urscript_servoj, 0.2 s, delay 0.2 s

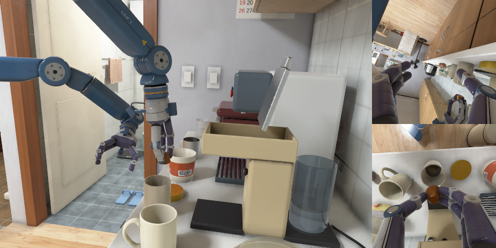R joints 146 7 98 -15 -42 -38, 577 -282 174, 9 -9 -99, 71 71 0, 22, tips 0 -21 145, 12 18 146, -12 17 146. L joints 97 -11 46 54 -94 149, 535 -46 78, -57 -71 -41, 82 -50 -27, 91, tips 0 55 146, 12 -54 146, -12 -53 146. Torso joints 748. Camera 245 -855 418, 56 80 -24, 82 -57 3
servoj([2.5403, 0.1192, 1.7031, -0.2660, -0.7360, -0.6672]) # right
rq_move(211) # right
set_thumb([0.000, -0.021, 0.145]) # right
set_index([0.012, 0.018, 0.146]) # right
set_middle([-0.012, 0.017, 0.146]) # right
servoj([1.6901, -0.1856, 0.8113, 0.9505, -1.6323, 2.5932]) # left
rq_move(71) # left
set_thumb([0.000, 0.055, 0.146]) # left
set_index([0.012, -0.054, 0.146]) # left
set_middle([-0.012, -0.053, 0.146]) # left
set_torso([0.748])

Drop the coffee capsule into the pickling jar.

servoj([2.5029, 0.1064, 1.7415, -0.2486, -0.6644, -0.6628]) # right
rq_move(240) # right
set_thumb([0.000, -0.015, 0.143]) # right
set_index([0.012, 0.011, 0.144]) # right
set_middle([-0.012, 0.011, 0.144]) # right
servoj([1.6910, -0.1855, 0.8116, 0.9512, -1.6316, 2.5930]) # left
rq_move(72) # left
set_thumb([0.000, 0.055, 0.145]) # left
set_index([0.012, -0.053, 0.146]) # left
